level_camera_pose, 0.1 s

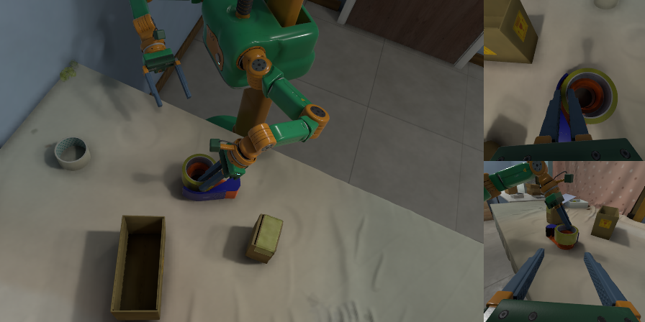R -54 887 692, 43 31 -85, -89 0 -45, 74. L 43 939 460, -53 83 -15, -22 3 97, 12. Camera 1014, 13 86 49, 99 -15 0
R486722423543531415411500455074 L511735365447583485478503597012

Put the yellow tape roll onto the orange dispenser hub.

L511736365447584486478503597000
